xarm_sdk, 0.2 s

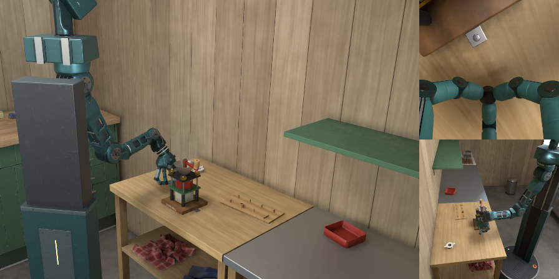R 431 -259 891, 0 0 -100, 14 99 0, 14, tips 0 -17 135, 13 7 136, -13 7 135. Base. Camera -1406 -672 1766, 94 11 -33, 12 -99 2
arm.set_servo_cartesian([431.2, -258.5, 891.1, 180.0, -0.2, 172.1])
arm.set_gripper_position(82)
arm.move_thumb(0.0, -17.1, 135.4)
arm.move_index(12.7, 7.3, 135.7)
arm.move_middle(-12.6, 7.3, 135.4)
base.move(0.0, 0.0, 0.0)

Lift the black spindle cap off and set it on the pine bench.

arm.set_servo_cartesian([436.4, -260.7, 860.8, 180.2, 0.2, 170.9])
arm.set_gripper_position(0)
arm.move_thumb(0.0, -0.1, 123.5)
arm.move_index(-8.3, -5.7, 115.7)
arm.move_middle(8.4, -5.7, 115.4)
base.move(0.1, 0.0, 0.0)
